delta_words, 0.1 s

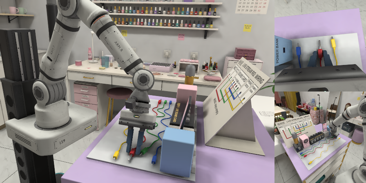R 1 391 565, -11 92 -38, -96 0 28, 20. Camera 412, 1 32 95, 100 -3 0

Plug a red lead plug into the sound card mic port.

R right 0 close 20
